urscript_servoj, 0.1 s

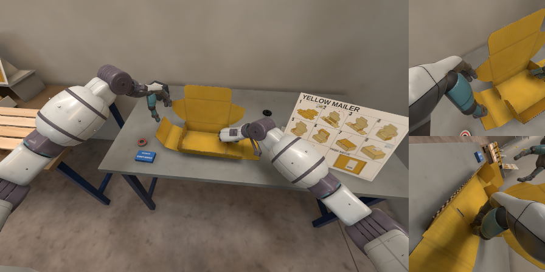R joints 46 34 -43 98 58 -51 -61, 716 -84 825, 50 -1 -86, 6 100 3, 0, tips 19 46 153, 29 64 152, 6 64 154. L joints 55 48 -35 103 59 -68 26, 733 235 998, -6 -24 -97, -97 23 0, 91, tips 21 -2 153, 29 -113 155, 6 -113 154. Torso joints 525. Base. Head 3 49. Camera 154 5 1497, 65 4 -76, 6 -100 0
servoj([0.7956, 0.5968, -0.7441, 1.7031, 1.0085, -0.8926, -1.0605]) # right
rq_move(255) # right
set_thumb([0.019, 0.046, 0.153]) # right
set_index([0.029, 0.064, 0.152]) # right
set_middle([0.006, 0.064, 0.154]) # right
servoj([0.9558, 0.8306, -0.6031, 1.7983, 1.0216, -1.1924, 0.4562]) # left
rq_move(61) # left
set_thumb([0.021, -0.002, 0.153]) # left
set_index([0.029, -0.113, 0.155]) # left
set_middle([0.006, -0.113, 0.154]) # left
set_torso([0.525])
set_base([0.000, 0.000, 0.0000])
set_head([0.0604, 0.8594])

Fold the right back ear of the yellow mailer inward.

servoj([0.7963, 0.5873, -0.7552, 1.6635, 1.0098, -0.8849, -1.0850]) # right
set_thumb([0.023, 0.061, 0.149]) # right
set_index([0.030, 0.061, 0.152]) # right
set_middle([0.006, 0.061, 0.152]) # right
servoj([0.8699, 0.9299, -0.5533, 1.8448, 1.0623, -1.1364, 0.4582]) # left
rq_move(62) # left
set_index([0.030, -0.113, 0.155]) # left
set_middle([0.005, -0.114, 0.154]) # left
set_torso([0.523])
set_base([0.000, 0.000, 0.0001])
